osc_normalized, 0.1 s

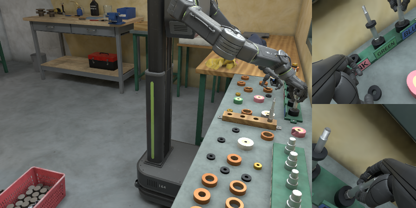R 607 -157 84, 7 -1 -100, 99 -9 7, 8, tips 12 29 104, 21 51 105, 5 48 104, -8 36 47, -18 35 43. L 504 44 42, -2 -21 -98, -100 9 0, 26, tips 13 -13 90, 14 -66 92, 6 -37 62, -8 -34 55, -18 -33 50. Base. Camera 442 -1351 563, -35 83 -43, 92 39 0

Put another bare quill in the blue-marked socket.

[0.000, 0.000, 0.000, 0.000, 0.000, 0.000, 0.84, -0.003, -0.022, 0.006, 0.003, 0.019, 0.006, 0.002, 0.009, 0.003, 0.000, 0.000, 0.000, 0.000, 0.000, 0.000, -0.001, 0.003, -0.058, 0.000, 0.000, 0.000, 0.36, 0.000, 0.000, 0.000, 0.000, 0.000, 0.000, 0.000, 0.000, 0.000, 0.000, 0.000, 0.000, 0.000, 0.000, 0.000, 0.000, 0.000, 0.000]
